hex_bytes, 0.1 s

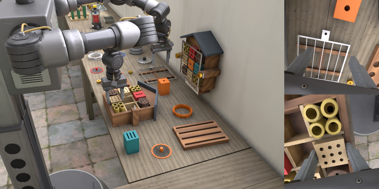R -131 700 1048, 0 100 0, -94 0 -34, 56. L 103 637 1336, 0 100 0, -96 0 -30, 74. Base. Camera 1585, 0 54 84, 100 0 0

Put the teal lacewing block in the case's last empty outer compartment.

80C800781800800800664800800800800800800534800800800
